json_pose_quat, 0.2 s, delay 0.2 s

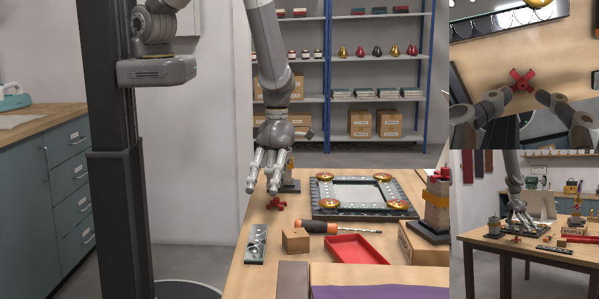R 438 -264 71, -1 -6 -100, -29 -96 6, 31, tips 0 -28 176, 30 124 157, 0 26 178, -30 125 157. Camera 454 -1508 485, -12 96 -25, 99 11 -4
{"arm": {"position": [0.438, -0.264, 0.071], "rotation": [0.031, 0.989, -0.146, -0.003], "gripper": 0.031, "thumb": [0.000, -0.028, 0.176], "index": [0.030, 0.124, 0.157], "middle": [0.000, 0.026, 0.178], "ring": [-0.030, 0.125, 0.157]}}

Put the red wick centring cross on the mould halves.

{"arm": {"position": [0.437, -0.263, 0.040], "gripper": 0.022, "thumb": [0.000, -0.023, 0.176], "middle": [0.000, 0.021, 0.178]}}
